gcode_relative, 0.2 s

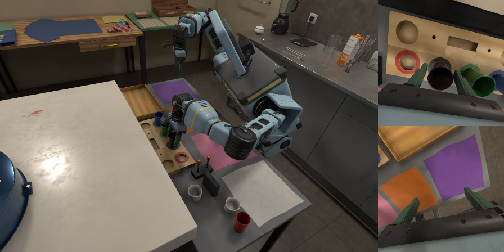R 419 -271 1007, 0 0 -100, 0 -100 0, 110. L 546 170 863, 19 5 -98, 22 -97 -1, 64. Base. Camera 726 918 1604, -25 -72 -65, -96 27 7

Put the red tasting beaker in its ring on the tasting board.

T2 G91 G1 X-0.3 Y-0.2 Z14.5
